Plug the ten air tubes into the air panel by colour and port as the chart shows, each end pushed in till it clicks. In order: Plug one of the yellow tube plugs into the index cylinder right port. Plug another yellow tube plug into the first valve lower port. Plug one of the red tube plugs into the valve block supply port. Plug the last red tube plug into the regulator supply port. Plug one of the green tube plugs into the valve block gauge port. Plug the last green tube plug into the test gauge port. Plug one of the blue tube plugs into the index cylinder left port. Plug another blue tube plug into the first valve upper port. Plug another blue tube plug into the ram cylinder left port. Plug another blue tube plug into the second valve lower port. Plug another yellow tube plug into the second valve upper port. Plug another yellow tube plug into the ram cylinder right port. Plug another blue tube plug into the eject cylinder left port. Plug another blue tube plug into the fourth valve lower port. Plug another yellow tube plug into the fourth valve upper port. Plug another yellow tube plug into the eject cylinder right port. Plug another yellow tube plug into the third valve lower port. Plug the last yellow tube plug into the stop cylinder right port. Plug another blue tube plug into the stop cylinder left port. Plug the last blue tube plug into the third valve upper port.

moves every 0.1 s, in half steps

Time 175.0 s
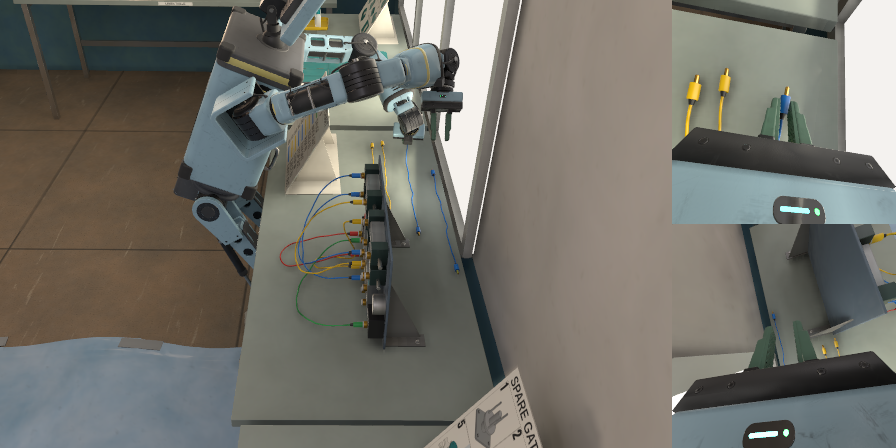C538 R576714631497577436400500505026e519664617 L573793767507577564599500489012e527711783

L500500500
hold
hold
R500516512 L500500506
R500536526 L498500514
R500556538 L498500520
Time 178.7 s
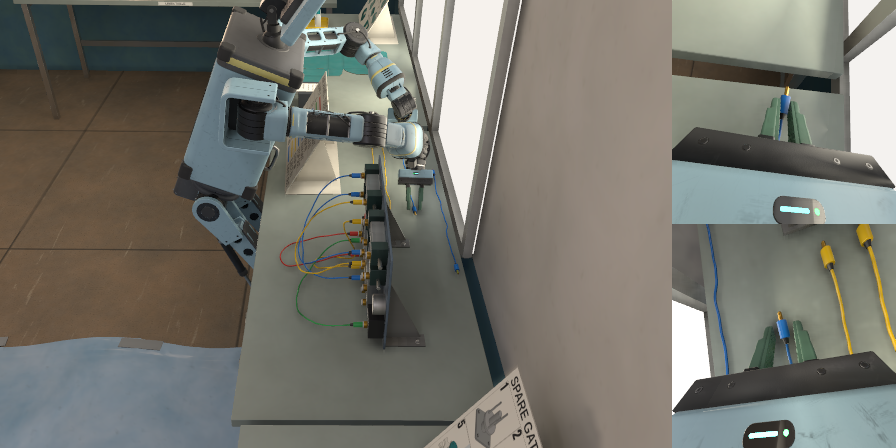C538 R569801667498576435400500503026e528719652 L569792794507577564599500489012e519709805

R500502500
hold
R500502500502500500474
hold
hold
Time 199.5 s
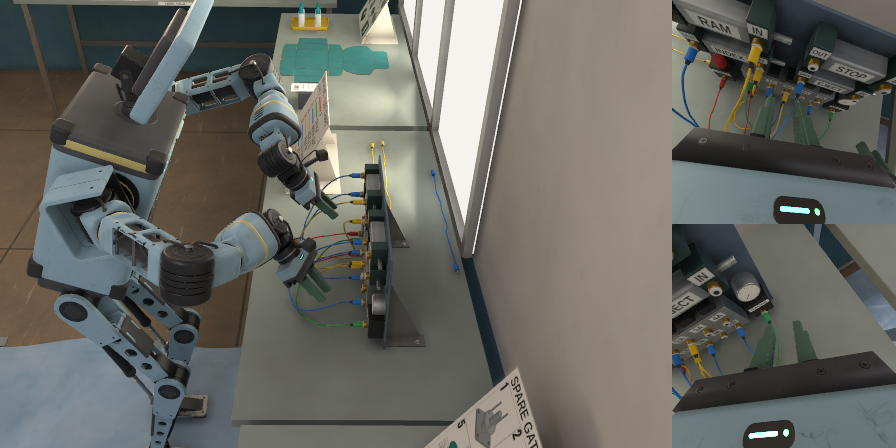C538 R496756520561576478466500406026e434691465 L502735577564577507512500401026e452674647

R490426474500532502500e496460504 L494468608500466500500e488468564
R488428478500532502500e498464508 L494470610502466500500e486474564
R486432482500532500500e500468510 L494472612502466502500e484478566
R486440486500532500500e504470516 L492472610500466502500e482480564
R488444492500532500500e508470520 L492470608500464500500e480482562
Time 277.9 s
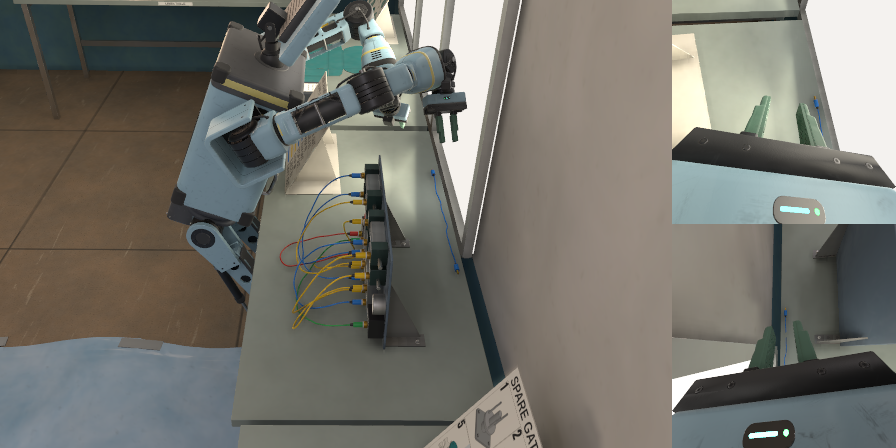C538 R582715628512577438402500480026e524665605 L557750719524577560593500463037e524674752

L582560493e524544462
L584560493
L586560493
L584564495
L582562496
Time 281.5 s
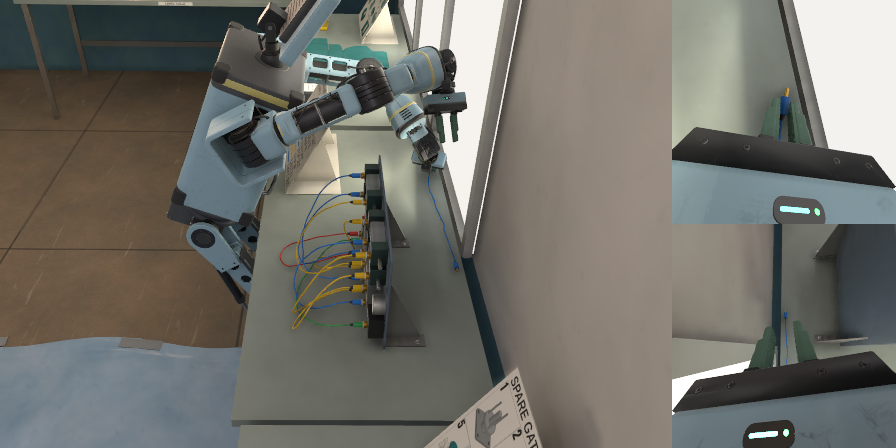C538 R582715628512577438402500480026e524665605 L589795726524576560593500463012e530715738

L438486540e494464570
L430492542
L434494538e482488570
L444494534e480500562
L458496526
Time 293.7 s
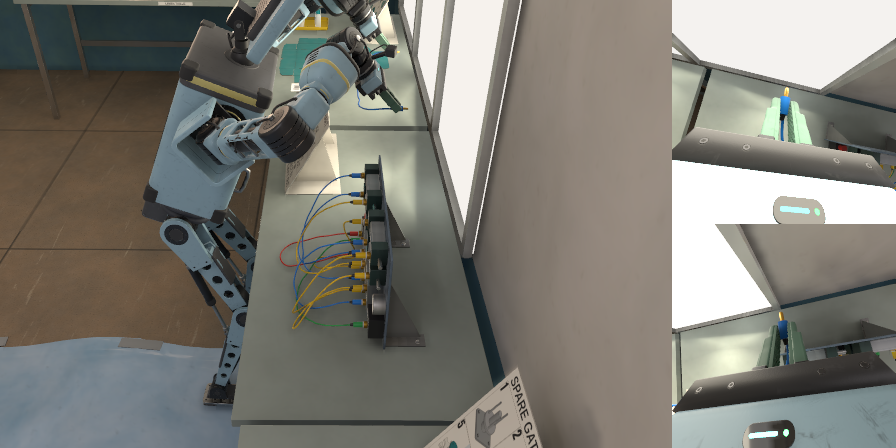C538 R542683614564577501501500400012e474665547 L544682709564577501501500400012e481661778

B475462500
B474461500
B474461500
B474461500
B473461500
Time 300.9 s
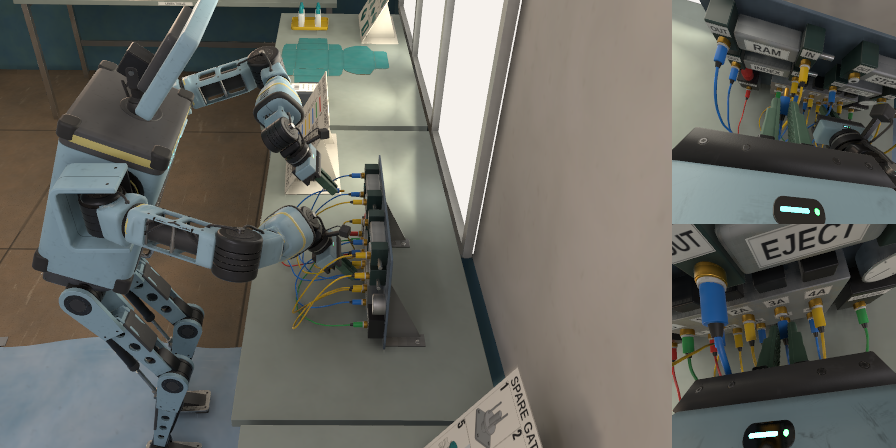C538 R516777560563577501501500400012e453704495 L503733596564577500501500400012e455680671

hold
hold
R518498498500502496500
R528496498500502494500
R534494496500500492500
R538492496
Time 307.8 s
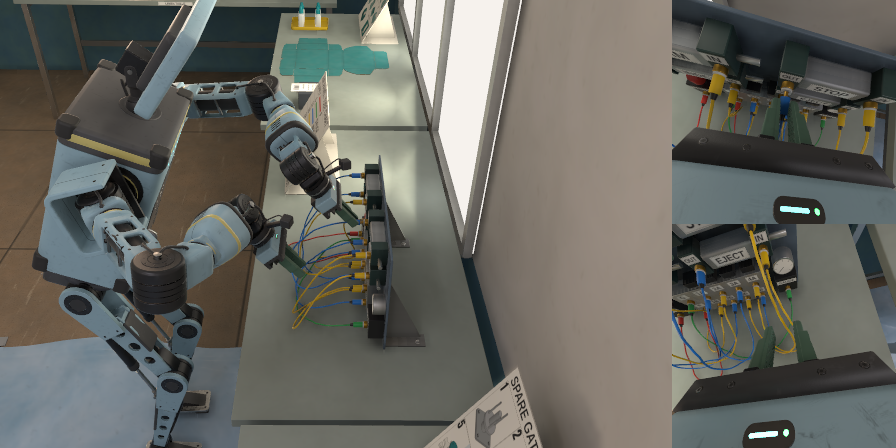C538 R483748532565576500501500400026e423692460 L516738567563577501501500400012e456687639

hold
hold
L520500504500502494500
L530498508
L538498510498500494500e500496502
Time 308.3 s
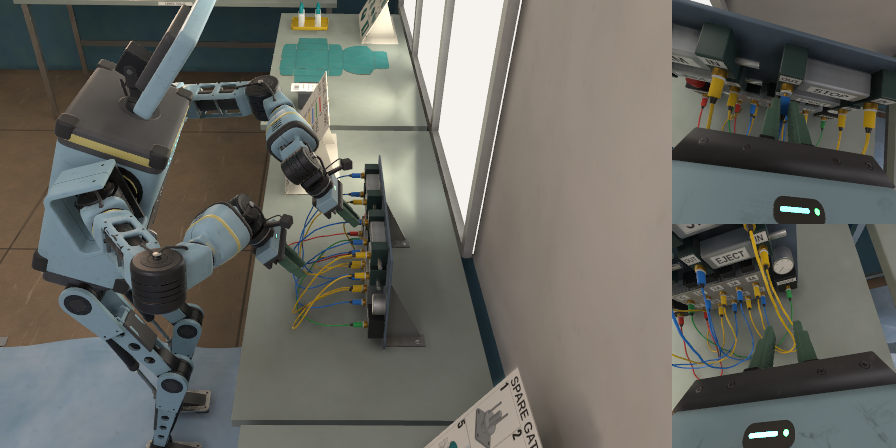C538 R482748532565576500501500400026e423692460 L517738567563577500500500400012e457688639

L544496512498498492500e500496500
L548496513500498490500
L552496515500498488500
L548496515
L542496514500496490500
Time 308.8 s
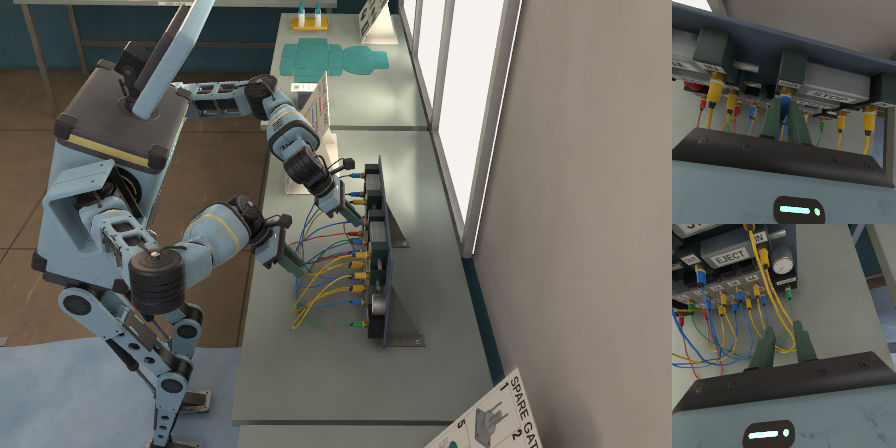C538 R482748532565576500501500400026e423692460 L518738567564577499499500400012e457687639

L522498506500496494500
L502500498500496496500
L496502498
hold
L498500498500500500500
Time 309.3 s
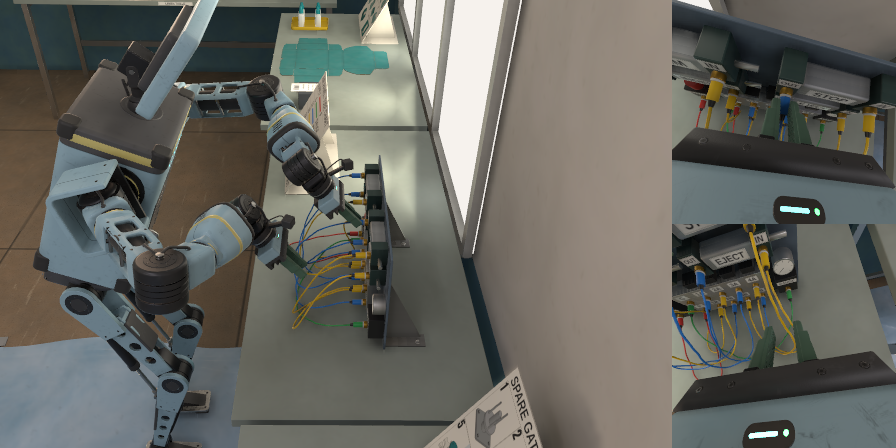C538 R483748532564576501501500400026e423692460 L518738567565576501501500400012e457687639

hold
hold
hold
L496500498500500502514
hold
L498500500
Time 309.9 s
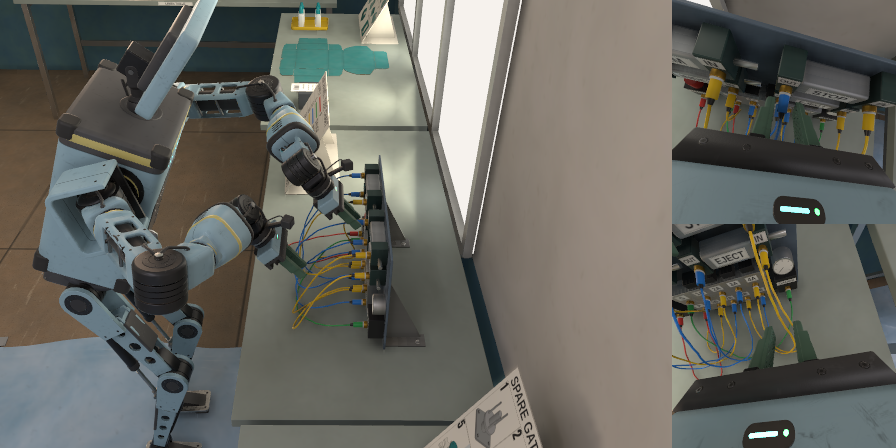C538 R483748532564576500501500400026e423692460 L517738566564577501501500400026e456687638

hold
L500498500
R496494502500498502500 L492490500
R492488504500496504500 L482478500
R490482506500496504500 L470464504
R488480508500496506500 L458456512e496464522
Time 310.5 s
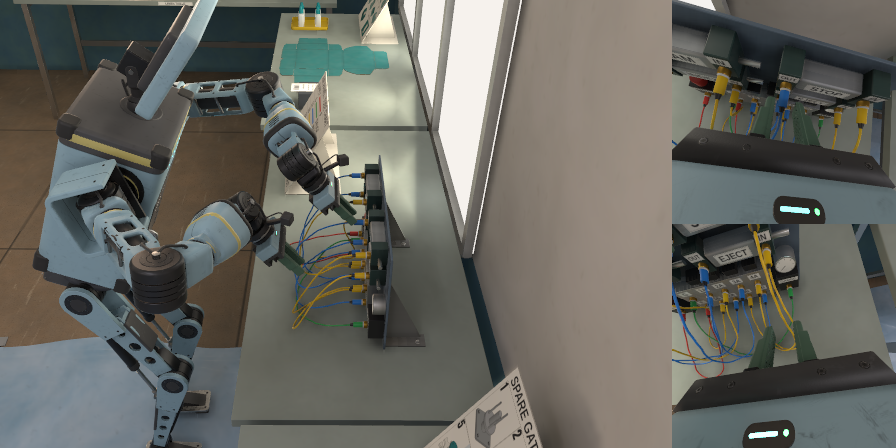C538 R482746533563578502503500400026e422690460 L514733567564577501501500400026e456684640

R486476510500496506500 L454460538500502502500e499462552
R486474510500496506500 L457472568500504504500e501468582
R486474512498496506500e498478504 L461484590500504506500e499474600
R486476512498494506500e500478504 L465492598500502506500
R486474510500494506500e496480502 L469496598500502508500e497490558
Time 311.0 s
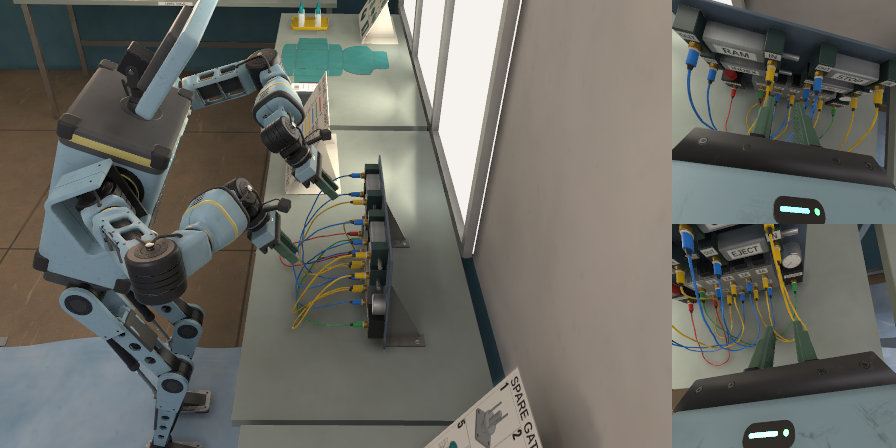C538 R478740535559581503507499400026e422686461 L503726582563578499498500400026e455676661

R484476508500496508500 L469500596502504508500
R484476508500496508500 L467500598500506506500
R486472510500496506500 L467494600498504506500
R486476510498494506500 L467498598500504508500e463500600
R486474510498494506500 L467498596502504508500
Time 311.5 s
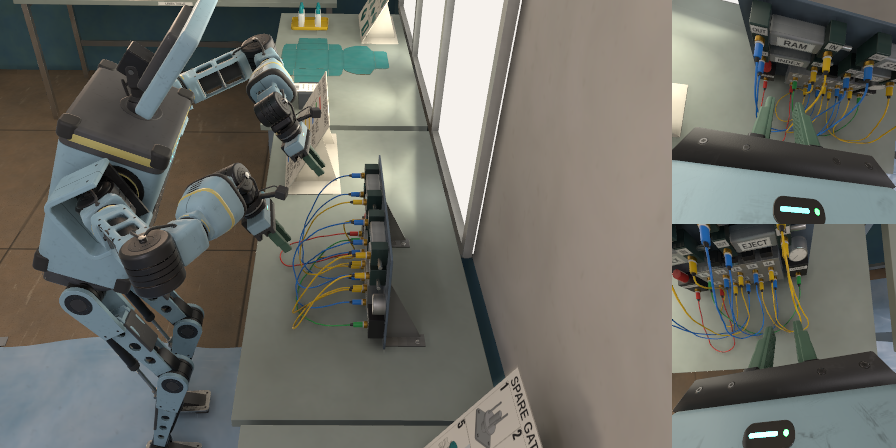C538 R474733538553585506512500401026e421681461 L493725611557582497494500400026e448676689

R486474510500496506500 L459496592502504508500
R484478508500496508500 L449496589502506510500
R486474508500494506500 L439490581500508510500
R486474510500496506500 L433490571500508512500
R486478508500496506500 L435492559502506512500e441500561
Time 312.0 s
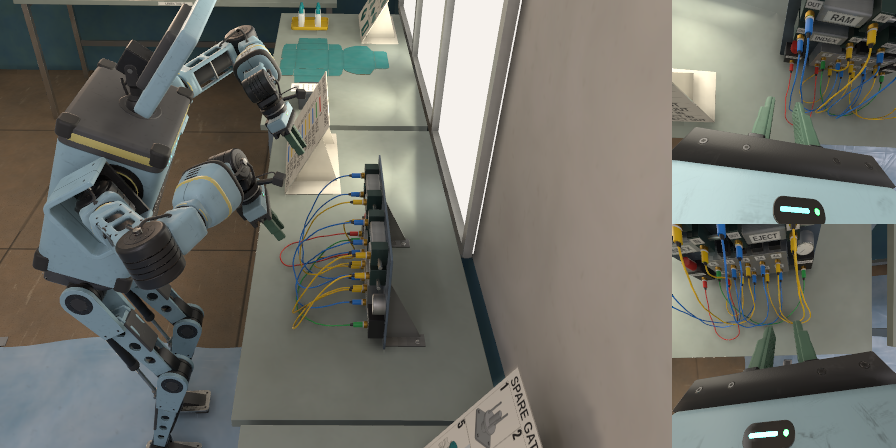C538 R470726540547588508516500401026e421677462 L478724634550586493488500401026e432679712

R488482506500496506500 L443492549502506510500
R492486504 L454494534502506508500
R496486504498498502500 L468494524500504506500
R498496502 L484498512500502504500
R500500500500500500500
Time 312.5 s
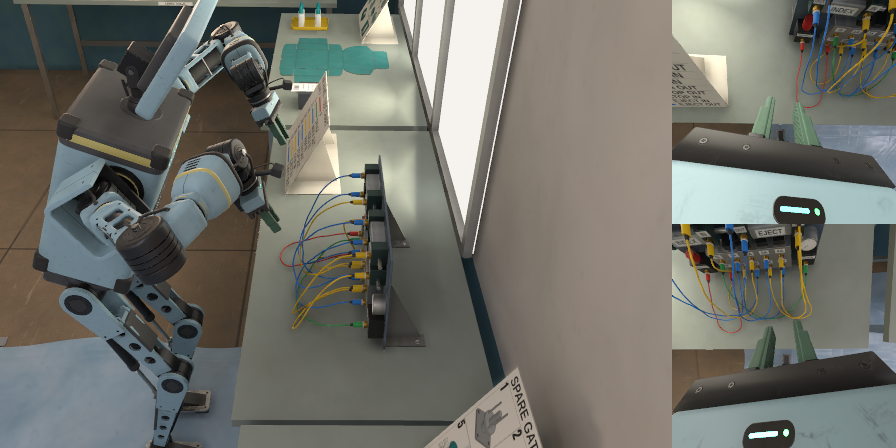C538 R468722541544589508519500402026e421676463 L467722643544589492483499401026e422680721

hold
hold
hold
hold
hold
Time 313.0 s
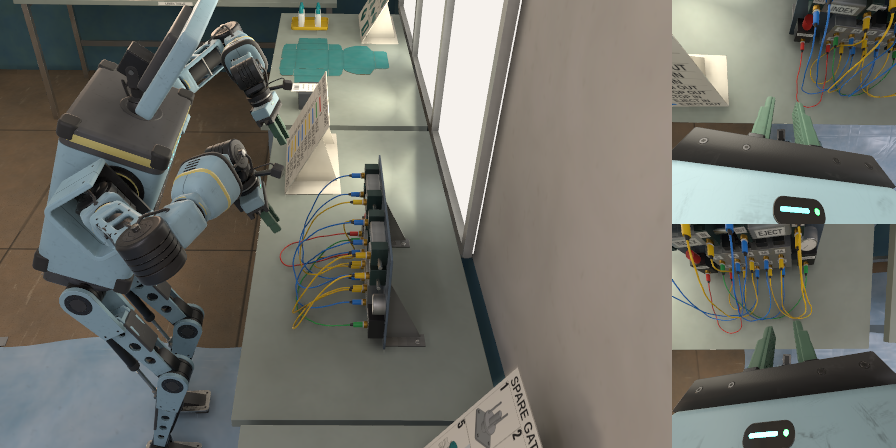C538 R468722541545589508518500402026e421676463 L467722642544589492483500401026e422680721

hold
hold
hold
hold
hold
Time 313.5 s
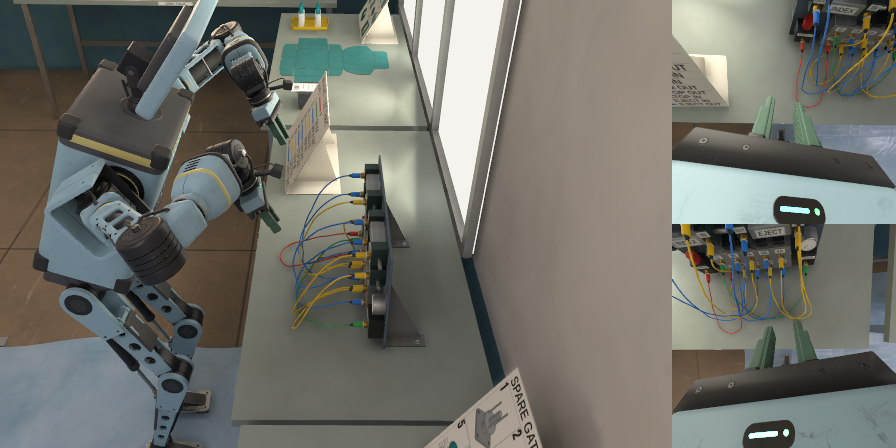C538 R468722541545589508518500402026e421676463 L467722642544589492483500401026e422680721

done
